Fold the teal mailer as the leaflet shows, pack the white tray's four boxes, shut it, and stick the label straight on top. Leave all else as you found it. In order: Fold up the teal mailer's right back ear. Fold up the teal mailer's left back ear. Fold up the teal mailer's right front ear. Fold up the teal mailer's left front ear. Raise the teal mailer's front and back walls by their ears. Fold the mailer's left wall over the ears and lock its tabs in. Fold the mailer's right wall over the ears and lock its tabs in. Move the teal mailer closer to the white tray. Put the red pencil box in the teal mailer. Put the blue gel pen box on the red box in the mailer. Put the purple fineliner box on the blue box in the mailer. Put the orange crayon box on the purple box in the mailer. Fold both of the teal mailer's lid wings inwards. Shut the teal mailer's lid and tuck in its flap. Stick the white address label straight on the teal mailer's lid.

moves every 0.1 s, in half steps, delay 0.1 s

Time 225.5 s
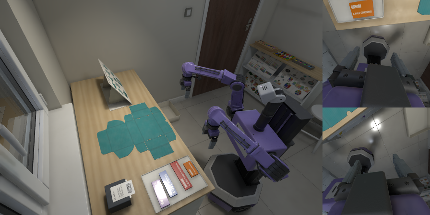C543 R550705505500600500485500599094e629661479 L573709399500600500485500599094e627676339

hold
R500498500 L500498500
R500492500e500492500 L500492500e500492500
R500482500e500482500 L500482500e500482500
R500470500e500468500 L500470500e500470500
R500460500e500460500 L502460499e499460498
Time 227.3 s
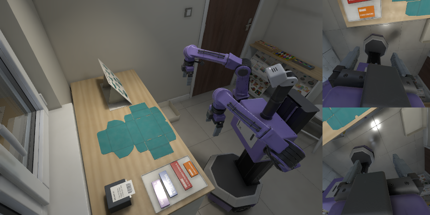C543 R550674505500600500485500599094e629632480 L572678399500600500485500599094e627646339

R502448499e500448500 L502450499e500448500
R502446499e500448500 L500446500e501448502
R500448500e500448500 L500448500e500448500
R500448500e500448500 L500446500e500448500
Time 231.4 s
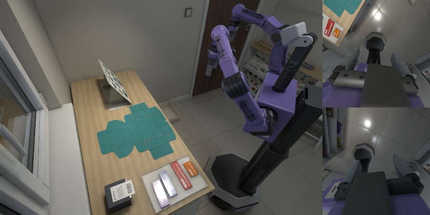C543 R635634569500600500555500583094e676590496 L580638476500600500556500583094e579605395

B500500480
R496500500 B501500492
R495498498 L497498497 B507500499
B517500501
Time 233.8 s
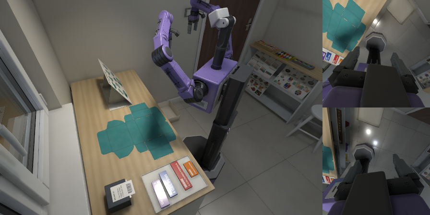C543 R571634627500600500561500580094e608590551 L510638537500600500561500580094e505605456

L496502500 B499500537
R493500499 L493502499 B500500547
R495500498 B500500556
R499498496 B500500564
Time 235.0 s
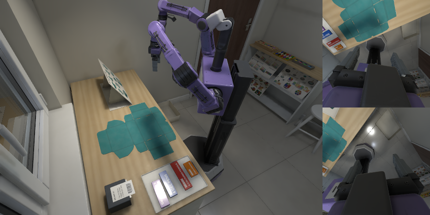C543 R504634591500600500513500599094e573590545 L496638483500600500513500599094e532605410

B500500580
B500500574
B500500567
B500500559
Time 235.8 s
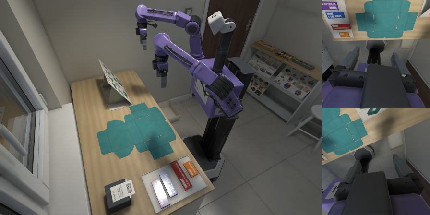C543 R471634548500600500476500597094e552590530 L504638445500600500476500597094e563605390

R501500504
R501500504 L500498504
R501500504
hold
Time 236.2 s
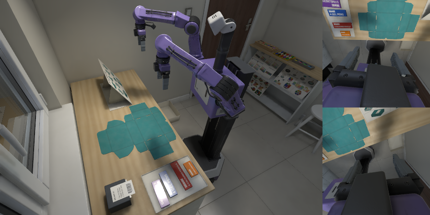C543 R469634544500600500473500596094e551590528 L505638442500600500473500596094e566605389

hold
hold
hold
L497502499500498500500
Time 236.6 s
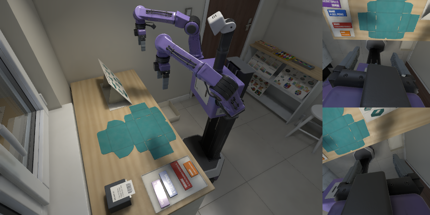C543 R470634545500600500473500596094e551590529 L505638442500600500473500596094e566605389

L490508496499496503500
L480516489496490506500
L469526482495486509500
L457534474492480512500e484518492
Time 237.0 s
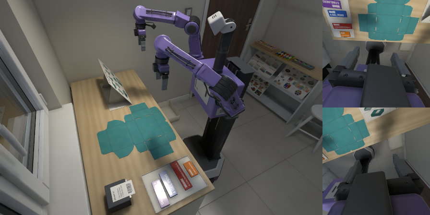C543 R470634545500600500473500596094e551590529 L503639441498600499470501595094e565605389

L445544470491476515500e478524487
L435552466490472519500e472528485
L426560461490468523500e472532483
L420568457490464528500e471538482
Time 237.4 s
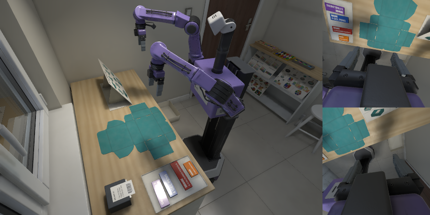C543 R470634545500600500473500596094e551590529 L493647436490599493456502590094e562609387

L413574455491462532500e468544480
L409580455493460537500e468548479
L403586457495460541500e468554479
L403592462498460544500e467560477
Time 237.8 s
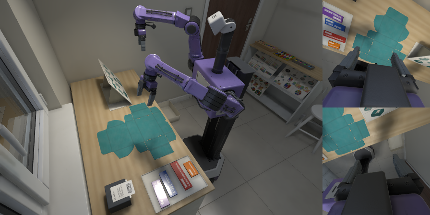C543 R470634545500600500473500596094e551590529 L477660429474595484436496577094e556616384

L403596468504462548500e467566477
L406598475509464550500e470572473
L413602488517468553500
L420604500524474553500
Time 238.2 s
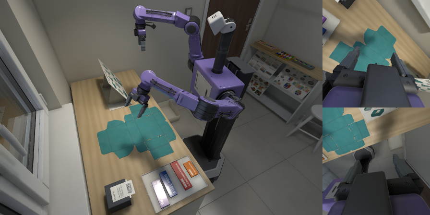C543 R470634545500600500473500596094e551590529 L459679423451584478424470558094e549630380

L429608518532480552500
L443610534540484551500
L456610550547490548500e489592478
L469604562555496545500e494592481
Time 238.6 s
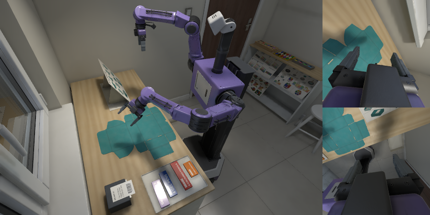C543 R470634545500600500473500596094e551590529 L448696427432572486430442542094e546641377

L480592568559502539500e500588483
L487578570564506535500e506582483
L489558565564512530500e511570485
L491540562561522527500e512556487
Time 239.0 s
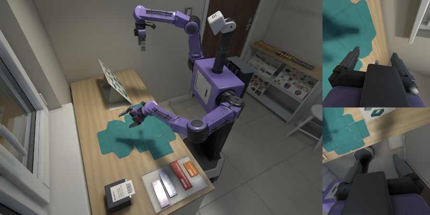C543 R470634545500600500473500596094e551590529 L445711438418556509446418516094e545656374

L496518566551538525500e511538489
L509506572534554521500e508518493
L527498573516566513500e506494493
L544504562498572505500e499480498
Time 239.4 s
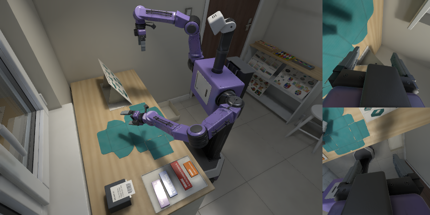C543 R470634545500600500473500596094e551590529 L445715450418538542459409502094e546664373

Re499504498 L560518547483574496500e500470500
L569538522471570488500
L575558498464564480500e497468503
L576570469457556474500e499470503
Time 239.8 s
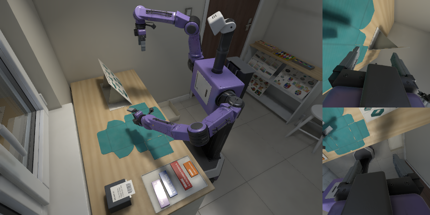C543 R470634545500600500473500596094e551590528 L455719457442545568463411528094e546660372

L574576444451548470500e499474503
L569574420443540467500e501474502
L562570402442530467500e501476502
L554562388440524468500e500474504
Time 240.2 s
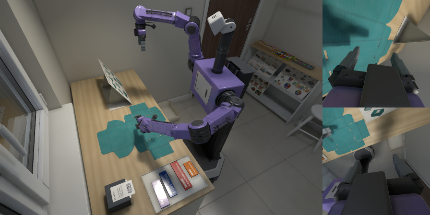C543 R470634545500600500473500596094e551590528 L467731448471572563462431562094e546655372

L546550378441516472500e498476505
L539538377442512474500e500476504
L530526378443506477500e500480504
L525516384449504480500e500482504
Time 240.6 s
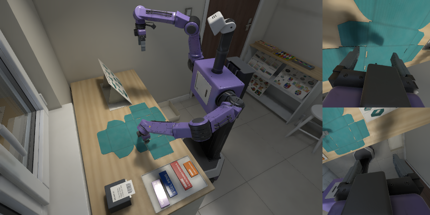C543 R470634545500600500473500596094e551590528 L475740427489593536461463584094e547651372

L520508395453502485500e500484504
L515500410461500488500e498484505
L511498426467500492500e500486504
L507494443474500493500e499492503
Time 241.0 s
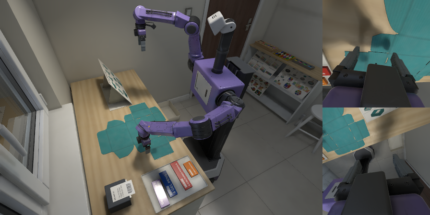C543 R470634545500600500473500596094e551590528 L478742409498599510459490591094e547649373

L504494462483500496500
L502496478490500497500
hold
hold
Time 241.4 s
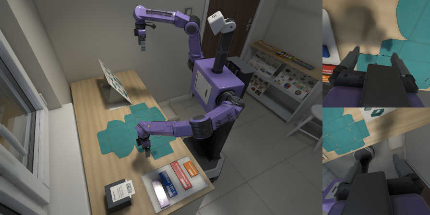C543 R470634545500600500473500596094e551590528 L479741403500600501459499591094e547648373

hold
hold
R497506497502500499500
R488524492505498496500e482506503
R473550481511496489500e463512504
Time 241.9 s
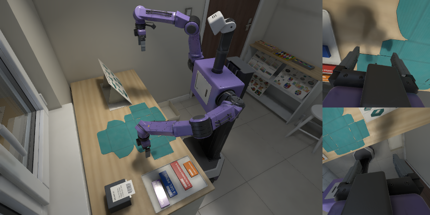C543 R469634545500600500473500596094e551590528 L479741403500600500459500591094e547647373

R458580470516492485500e441520509
R444610458520488481500e422528504
R437638446524484480500e407540505
R436662431525480481500e393552507
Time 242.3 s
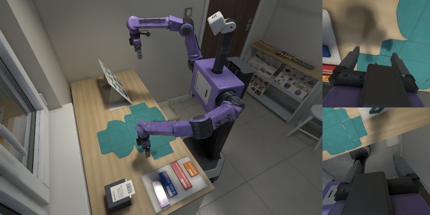C543 R461652538512599512466492594094e538595529 L479741403500600500459500591094e547647373

R437680420522478485500e387568509
R441694412515476490500e386584511
R448702402507476497500e388598515
R454700398499478503500e396608520
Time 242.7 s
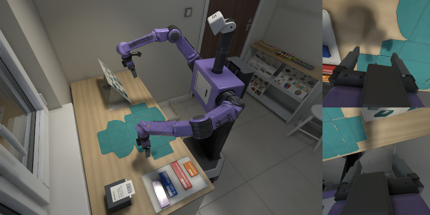C543 R451680526518595524455486588094e523604531 L478741403500600500459500591094e547647373

R464692394490482508500e407616527
R468678399483490511500e419620530
R472662408477498513500e434622535
R471642423474506515500e450614535
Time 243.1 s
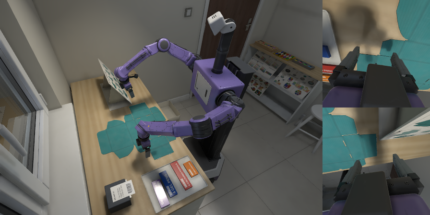C543 R444713509513597522447488584094e506624534 L478741403500600500459500591094e547647373

R473620440474510517500e464604538
R471598456474514517500e474592538
R475578469478514515500e485576536
R475560482481514512500e490562530
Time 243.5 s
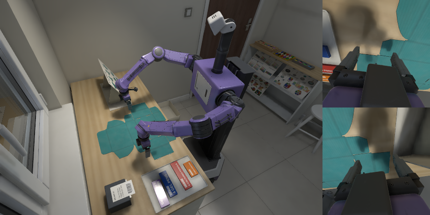C543 R439735498504600506454497589094e497647541 L478741403500600500459500591094e547648373

R483542490489512509500e496544521
R488524496e500528515
R495510498497504503500e499514509
Re499504503
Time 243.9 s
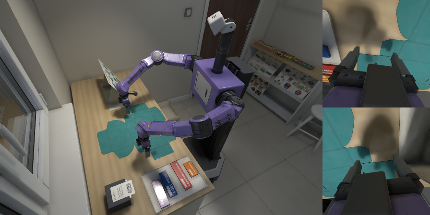C543 R436741497501600501459500591094e497653544 L478741403500600500459500591094e547647373

hold
hold
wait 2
R500506500500500500460 L500508500500500500460
R502514499500500500460 L501514502500500500460
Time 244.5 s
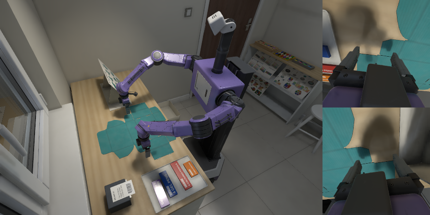C543 R436741497500600500459500591094e497653544 L478741403500600500459500591094e547647373

R501524497500500500460 L501524502500500500460
R503528497498500501460 L499526503500498500460
R501528497498498501460 L499528503500498500460
R501526497499500503460 L499528503500500500478
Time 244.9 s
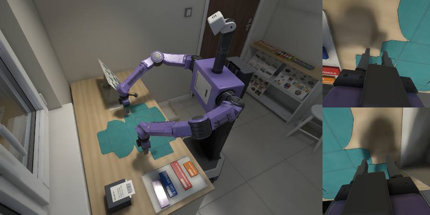C543 R436745496500600500459500591054e496655543 L479744403500600500459500591023e546649374

R500526496501500502500 L500526504
R501524497500500500460 L499522503
R501520497500500500479 L498518501
R501516497 L500518500
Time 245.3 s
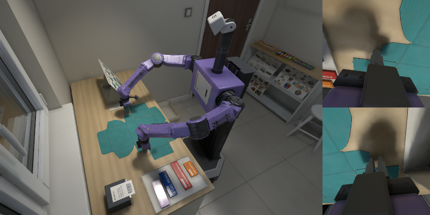C543 R436749496500600500459500591012e496657542 L478749404500600500459500591000e545651375

R502514499 L500516500
R500514500 L502514499
hold
hold
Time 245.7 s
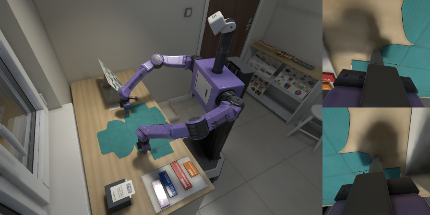C543 R437752496499600500459500591000e496659541 L478751404500600500459500591000e544653376

hold
R501506497 L500508504
R501506493 L497506508
R504504490 L494504513
R506504487 L492504518e496506506
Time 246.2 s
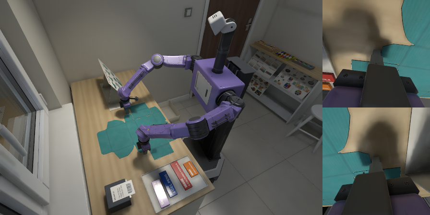C543 R437752496499600500459500591000e496659541 L478751404500600500459500591000e544653376

R507502484 Le497508503
R507500486 L495504509500498500500
R507492486495500498500 L498502505
R507484484489500494500
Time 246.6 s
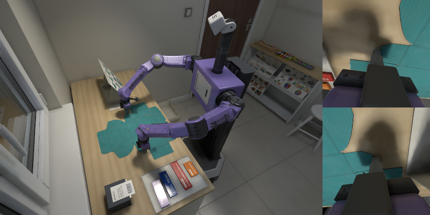C543 R437752494499600501459499591000e496658540 L478751405500600499459501591000e543653377

R506478483478500489500 L498502505
R508476482470500484500
R509474479468498485500 L498502505
R512470476471498486500 L500502504
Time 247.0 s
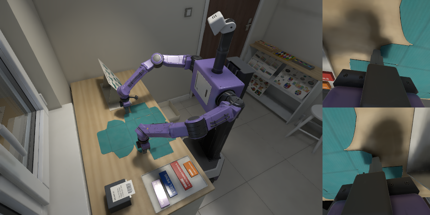C543 R438748494503600492459509591000e496658544 L478751405501600499458502591000e543653377

R519460462478500489500
R526450446484500493500e502482510 L499502503
R535452427496500500500e501472491 L499502503
R542466416505498502500e500470468 L499502503
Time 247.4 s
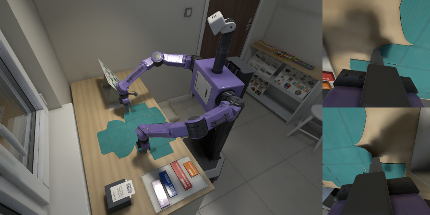C543 R439741490509597479460523589000e497657548 L478751405501600498458502591000e543653376

R538482418516500507500e498470442
R538498422521500509500e501480433 L500502500
R538520424516500508500e499498429
R535538427510500504500
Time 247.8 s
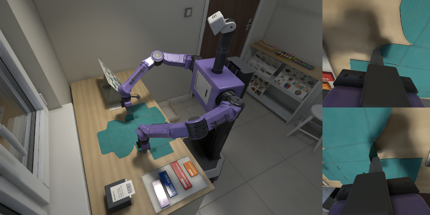C543 R446737476506599485459516590000e497652540 L478751405500600499458501591000e544653376

R528552441
R521556455
R513546473
R505530485
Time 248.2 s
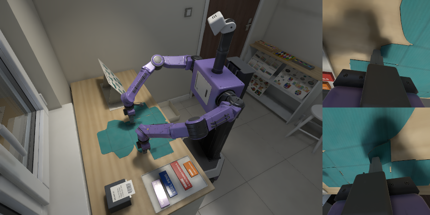C543 R451745465504599490459510591000e497655529 L478751405500600500458500591000e544653376

hold
hold
hold
hold
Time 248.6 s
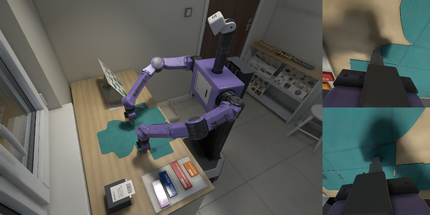C543 R452749463504599490459511591000e497658527 L478751405500600500458500591000e544653376

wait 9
R499498503
R493478516
R484454535
R468442565497500499500
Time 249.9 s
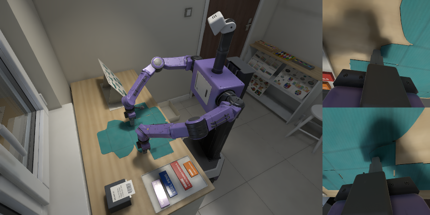C543 R451748463504599490459511591000e497657528 L478751405500600500458500591000e544653376

R459450586e498478574
R461486580508500503500e499492546
R473522556521500509500
R488554524523500510500
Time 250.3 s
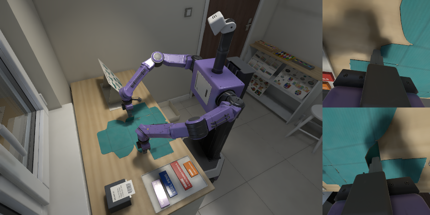C543 R445740478503600491459510591000e496653538 L478751405500600499458501591000e544653376

R496564506
R501554497
R501536497
R501516493
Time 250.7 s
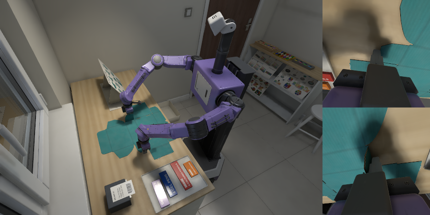C543 R444749479500600500459500591000e496656533 L478751405500600500458500591000e544653376

R504508490
R506504487 L497502503
R504502490 L497502508
L495494509505500502500
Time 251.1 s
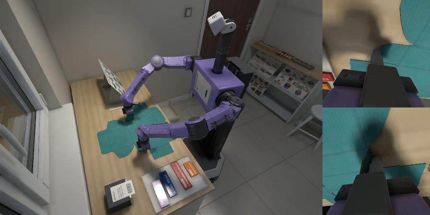C543 R445751478500600500459500591000e496657531 L478751405500600499458501591000e543653376

R503502492 L496486510511500506500
L494480511522500511500
L493476514529500514500
L492472516530500516500
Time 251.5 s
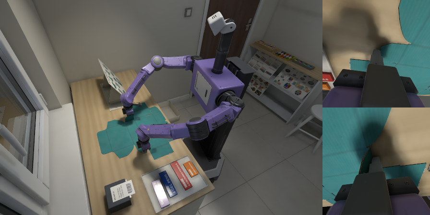C543 R445751478499600501459499591000e496657531 L478750405498600504458496591000e545653374

L490466523527500513500
L483454537521500509500
L476446553e501490502
L468450571504500500500
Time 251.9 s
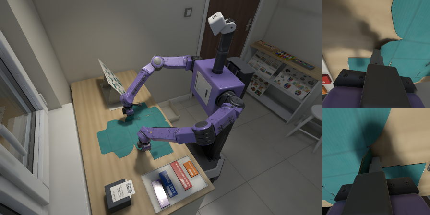C543 R445751478499600501459498591000e496657531 L477744407491598519459479589000e550652368

L462466582494500496500
L460492587486500493500
L459500581482500492500
L464518577484500493500
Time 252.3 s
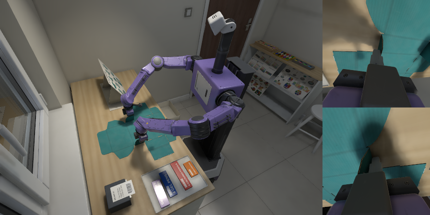C543 R445751477500600500459500591000e497657531 L471737419493598517459482589000e544650376

L466536572490500496500e452532580
L472552559
L479556545
L487546527
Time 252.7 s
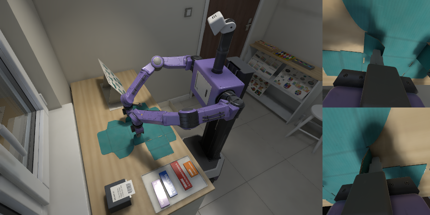C543 R445752477500600500459500591000e496657531 L465742432496600509459490591000e535654391

L494530513
hold
hold
L500502500
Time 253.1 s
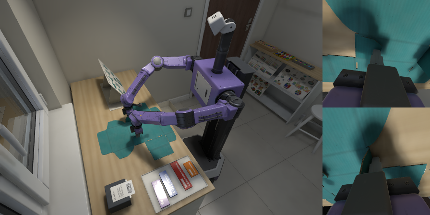C543 R445751477500600500459500591000e496657531 L464749436496599509459490590000e533658395

hold
hold
R499474513 L506480487
R502452532 L512456476498500501500
R528446558e502440579 L516420465493500499500e519448467
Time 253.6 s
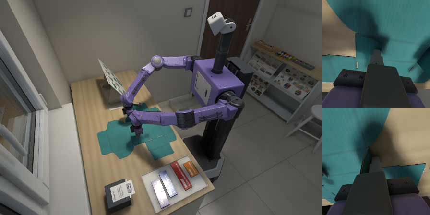C543 R445750478500600500459500591000e496657531 L464747435496599509459490590000e533658395

R566462577e510438604 L522402469489500494500
R592480590 L545408478486500493500
R603488594 L576432486486500493500
R605494596e534450605 L611466492
